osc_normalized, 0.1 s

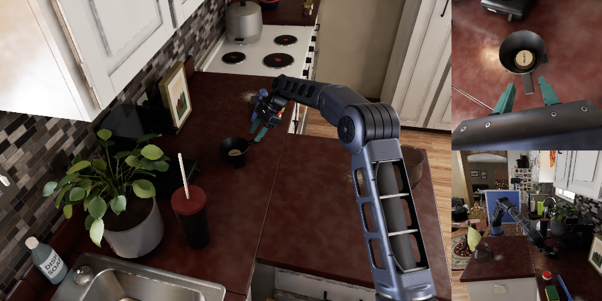R 860 440 90, -34 46 -82, 81 59 0, 48. Camera -151 181 967, 69 27 -67, 28 -95 -9

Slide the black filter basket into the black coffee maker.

[-0.011, 0.015, -0.047, 0.000, 0.000, 0.000, 0.13]
